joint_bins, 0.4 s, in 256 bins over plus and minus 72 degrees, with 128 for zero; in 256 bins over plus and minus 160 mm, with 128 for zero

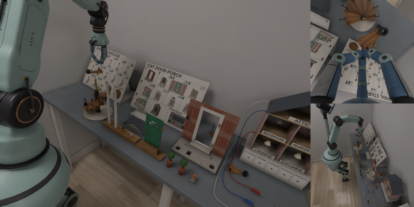R joints -22 14 92 -2 66 -66, 445 179 1097, 0 2 -100, 4 100 2, 0, tips 0 -7 146, 7 4 146, -8 4 146. Torso joints 270. Base. Camera -152 -559 1418, 73 44 -52, 57 -82 10

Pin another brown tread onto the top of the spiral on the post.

139 122 132 129 130 127 0 128 128 128 128 128 128 128 128 128 128 128 128 128
